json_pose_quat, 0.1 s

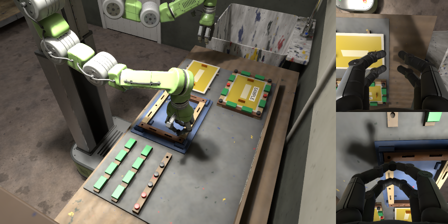R 576 -159 96, 0 13 -99, -100 0 0, 10, tips 18 -11 144, 18 14 145, -18 4 144, -18 -4 144. L 455 413 152, 0 0 -100, 0 100 0, 24, tips 18 20 146, 18 -20 147, -18 -20 147, -18 20 147. Base. Camera 800 -720 813, -31 62 -72, 89 45 0
{"right": {"position": [0.576, -0.159, 0.096], "rotation": [0.049, -0.705, 0.706, 0.046], "gripper": 0.010, "thumb": [0.018, -0.011, 0.144], "index": [0.018, 0.014, 0.145], "middle": [-0.018, 0.004, 0.144], "ring": [-0.018, -0.004, 0.144]}, "left": {"position": [0.455, 0.413, 0.152], "rotation": [0.001, -0.002, -1.000, -0.001], "gripper": 0.024, "thumb": [0.018, 0.020, 0.146], "index": [0.018, -0.020, 0.147], "middle": [-0.018, -0.020, 0.147], "ring": [-0.018, 0.020, 0.147]}, "base": [0.000, 0.000, 0.000]}

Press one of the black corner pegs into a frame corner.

{"right": {"position": [0.578, -0.102, 0.096], "rotation": [0.050, -0.704, 0.706, 0.050], "gripper": 0.000, "thumb": [0.018, 0.028, 0.115], "index": [0.018, -0.039, 0.095], "middle": [-0.018, -0.044, 0.092], "ring": [-0.018, 0.045, 0.092]}, "left": {"thumb": [0.018, 0.020, 0.147]}}
